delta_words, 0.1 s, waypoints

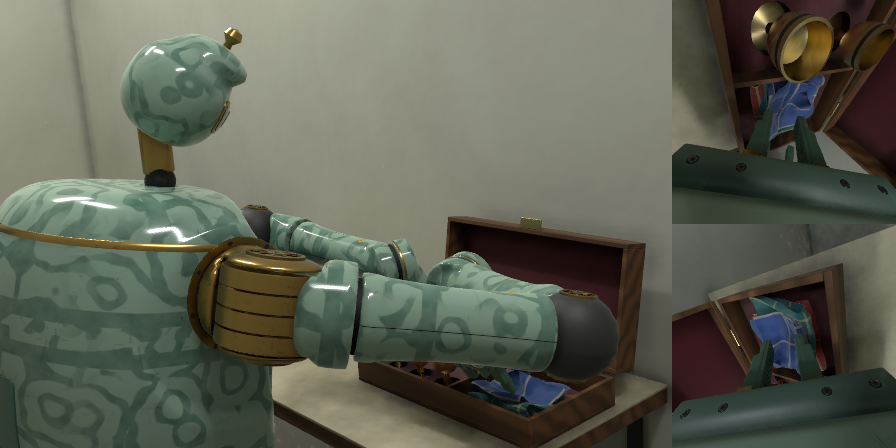R 230 505 1160, 41 83 37, -69 55 -47, 28. L 182 503 1219, 59 81 4, 71 -54 46, 28. Base. Camera 586, -2 21 98, 100 8 0

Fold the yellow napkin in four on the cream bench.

R left 2 up 6 near 3 tipaway 0 L left 5 up 5 tipaway 0 B500500500
